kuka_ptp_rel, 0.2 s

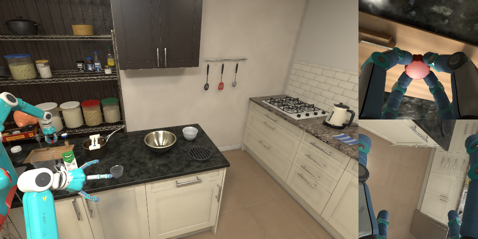R joints 45 23 -17 133 35 -106 84, 461 -119 343, 69 38 -61, 70 -55 45, 126, tips 0 -73 123, 72 0 123, 0 72 123, -72 0 123. L joints 22 107 -84 72 -40 45 1, 166 767 81, -1 -1 -100, 63 78 -1, 22, tips 0 17 123, 18 0 123, 0 -19 123, -18 0 122. Torso joints 600. Base. Camera 509 -753 886, 40 80 -44, 90 -44 1

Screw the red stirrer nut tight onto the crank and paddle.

L: PTP_REL {A1 2.57, A2 2.88, A3 2.06, A4 -2.08, A5 -2.43, A6 7.22, A7 20.66}
L: GRIP(7.7)
